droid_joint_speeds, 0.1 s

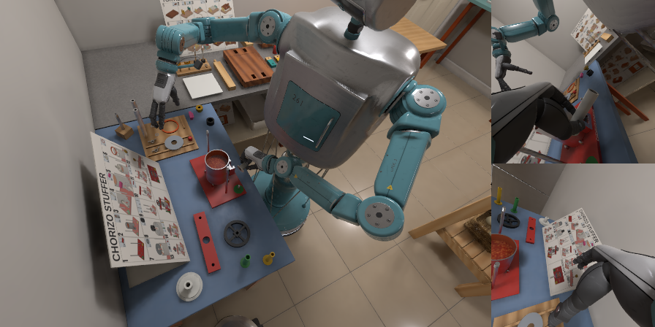R joints 28 67 -12 121 71 -74 10, 447 -329 263, 0 0 -100, 90 43 0, 96, tips 15 -12 123, 22 106 124, 4 106 126. L joints 74 24 -112 114 20 -22 35, 307 -79 97, 13 -30 -94, 2 95 -30, 6, tips 17 -33 124, 15 -61 125, 7 -45 63. Torso joints 349. Base. Camera 707 213 840, -45 -33 -83, -70 71 10

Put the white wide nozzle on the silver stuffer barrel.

[0.00, 0.00, 0.00, 0.00, 0.00, 0.00, 0.00, 0.00, 0.000, 0.000, 0.000, 0.000, 0.000, 0.000, 0.000, 0.000, 0.000, 0.26, -0.50, -0.19, -0.28, -0.02, 0.16, -0.33, 1.00, 0.000, 0.000, 0.000, 0.000, 0.000, 0.000, 0.000, 0.000, 0.000, 0.000, 0.000, 0.000, 0.00]
